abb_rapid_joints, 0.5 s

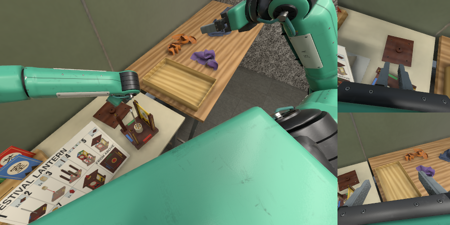R joints 17 71 22 142 -115 89 26, 470 -399 593, 85 1 -53, 14 -97 22, 110. L joints 94 6 -114 99 -119 92 135, 584 8 294, 51 37 -78, 59 -81 1, 20. Torso joints 784. Base. Camera 117 -35 801, 47 -25 -84, -46 -89 0
T_ROB_R: MoveAbsJ [16.6,70.7,22.4,141.8,-114.8,88.9,26.5], vmax, fine, tool0;
T_ROB_R: g_MoveTo 110.0;
T_ROB_L: MoveAbsJ [94.5,5.8,-113.9,99.4,-118.9,92.3,134.8], vmax, fine, tool0;
T_ROB_L: g_MoveTo 20.1;
Set_torso [783.7];
Set_base [0.0,0.0,0.0];

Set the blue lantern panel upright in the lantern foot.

T_ROB_R: MoveAbsJ [16.2,70.3,22.7,141.9,-115.0,89.0,26.3], vmax, fine, tool0;
T_ROB_L: MoveAbsJ [93.8,18.2,-115.6,101.5,-115.9,96.0,143.9], vmax, fine, tool0;
Set_torso [785.0];
Set_base [-0.1,-0.1,0.0];
